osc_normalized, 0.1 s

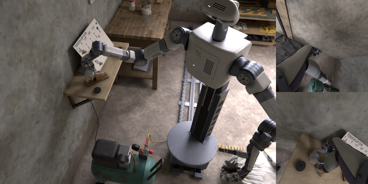R 529 -636 208, -1 0 -100, 37 -93 -1, 38, tips 15 10 124, 15 83 125, 6 43 69, -10 40 61, -21 39 55. L 493 411 352, 61 -64 -47, -45 -76 46, 96, tips 15 12 123, 21 -106 124, 4 -106 125, -13 -107 122, -28 -104 102. Base. Camera 984 483 1215, -42 -53 -74, -76 65 -3

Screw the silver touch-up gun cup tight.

[0.000, 0.000, 0.000, -0.004, -0.010, 0.354, 0.21, 0.000, 0.000, 0.000, 0.000, 0.000, 0.000, 0.000, -0.003, 0.008, 0.000, 0.000, 0.000, 0.000, 0.000, 0.000, 0.000, 0.000, 0.000, 0.000, 0.000, 0.000, -1.00, 0.000, 0.000, 0.000, 0.000, 0.000, 0.000, 0.000, 0.000, 0.000, 0.000, 0.000, 0.000, 0.000, 0.000, 0.000, 0.000, 0.000, 0.000]
